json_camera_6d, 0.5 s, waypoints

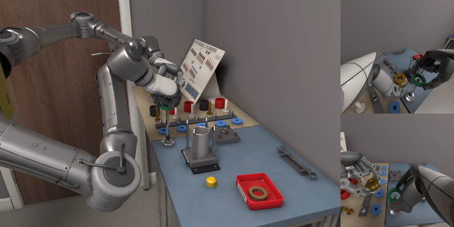R -9 -35 877, 3 57 82, 99 7 -9, 29, tips 13 17 134, 16 77 136, 7 48 69, -11 46 61. L 1 -80 947, -5 96 -26, -99 -2 10, 28, tips 13 -17 134, 17 -75 136, 7 -48 68, -11 -47 60. Base. Camera 500, -2 -91 -42
{"right": {"position": [-0.009, -0.035, 0.877], "rotation": [0.105, -0.816, 0.568, 0.994, 0.069, -0.085], "gripper": 0.029, "thumb": [0.013, 0.017, 0.134], "index": [0.016, 0.077, 0.136], "middle": [0.007, 0.048, 0.069], "ring": [-0.011, 0.046, 0.061]}, "left": {"position": [0.001, -0.080, 0.947], "rotation": [-0.091, -0.263, -0.960, -0.995, -0.025, 0.101], "gripper": 0.028, "thumb": [0.013, -0.017, 0.134], "index": [0.017, -0.075, 0.136], "middle": [0.007, -0.048, 0.068], "ring": [-0.011, -0.047, 0.060]}, "base": [0.000, 0.000, 0.000]}

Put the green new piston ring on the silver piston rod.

{"right": {"position": [-0.007, 0.046, 0.915], "rotation": [0.106, -0.818, 0.566, 0.994, 0.070, -0.084], "gripper": 0.014, "thumb": [0.010, 0.026, 0.133], "index": [0.017, 0.070, 0.134], "middle": [0.007, 0.048, 0.069], "ring": [-0.011, 0.045, 0.061]}, "left": {"position": [0.001, -0.080, 0.947], "rotation": [-0.091, -0.263, -0.961, -0.995, -0.025, 0.101], "gripper": 0.013, "thumb": [0.014, -0.029, 0.132], "index": [0.018, -0.064, 0.133], "middle": [0.007, -0.048, 0.068], "ring": [-0.011, -0.047, 0.060]}, "base": [0.000, 0.000, 0.000]}
